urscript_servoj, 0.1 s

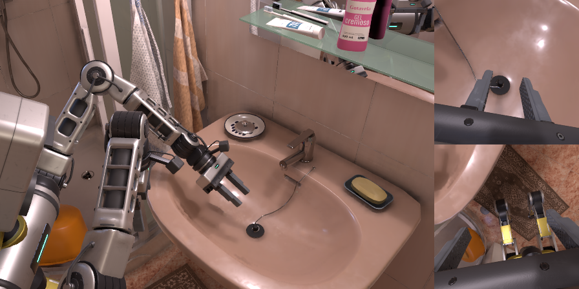R joints 122 1 -70 74 -62 115 -95, 338 45 980, 0 0 -100, 0 -100 0, 110. L joints -32 143 13 108 60 3 -111, 567 225 812, 72 -39 -57, -48 -88 0, 41. Torso joints 140. Camera 493 -571 1653, 1 77 -64, 100 -1 0
servoj([2.1281, 0.0174, -1.2288, 1.2929, -1.0763, 2.0122, -1.6540]) # right
rq_move(0) # right
servoj([-0.5502, 2.4989, 0.2233, 1.8763, 1.0433, 0.0483, -1.9322]) # left
rq_move(161) # left
set_torso([0.140])

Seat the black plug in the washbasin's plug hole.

servoj([2.1294, 0.0161, -1.2286, 1.2900, -1.0768, 2.0129, -1.6554]) # right
servoj([-0.4555, 2.5652, 0.1310, 1.8955, 0.9855, 0.1229, -1.8104]) # left
